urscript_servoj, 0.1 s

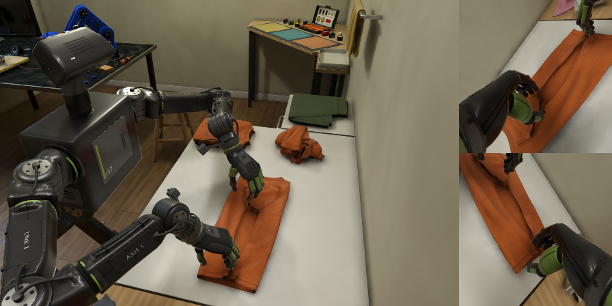R joints 77 57 -77 121 67 -66 34, 448 -160 64, -6 -1 -100, 85 53 -6, 43, tips 15 18 125, 21 76 125, 4 76 126, -12 76 121, -27 78 109. L joints 77 41 -73 118 59 -80 52, 463 86 88, -5 1 -100, -92 39 5, 44, tips 15 -17 124, 21 -76 125, 4 -76 125, -13 -76 121, -27 -79 109. Torso joints 323. Base. Camera 649 -694 776, -23 80 -56, 96 27 -2
servoj([1.3418, 0.9949, -1.3522, 2.1033, 1.1761, -1.1440, 0.5913]) # right
rq_move(142) # right
set_thumb([0.015, 0.018, 0.125]) # right
set_index([0.021, 0.076, 0.125]) # right
set_middle([0.004, 0.076, 0.126]) # right
set_ring([-0.012, 0.076, 0.121]) # right
set_little([-0.027, 0.078, 0.109]) # right
servoj([1.3483, 0.7089, -1.2777, 2.0546, 1.0264, -1.3975, 0.9112]) # left
rq_move(137) # left
set_thumb([0.015, -0.017, 0.124]) # left
set_index([0.021, -0.076, 0.125]) # left
set_middle([0.004, -0.076, 0.125]) # left
set_ring([-0.013, -0.076, 0.121]) # left
set_little([-0.027, -0.079, 0.109]) # left
set_torso([0.323])
set_base([0.000, 0.000, 0.0000])

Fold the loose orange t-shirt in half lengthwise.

servoj([1.3225, 1.0447, -1.3415, 2.0981, 1.2690, -1.0424, 0.3622]) # right
rq_move(139) # right
set_thumb([0.015, 0.017, 0.125]) # right
set_index([0.021, 0.075, 0.125]) # right
set_middle([0.004, 0.077, 0.126]) # right
set_little([-0.027, 0.079, 0.109]) # right
servoj([1.3621, 0.6879, -1.2899, 1.9877, 1.0757, -1.2891, 0.7342]) # left
set_thumb([0.015, -0.017, 0.125]) # left
set_ring([-0.012, -0.076, 0.122]) # left
set_little([-0.028, -0.078, 0.109]) # left
set_base([0.000, 0.000, -0.0001])
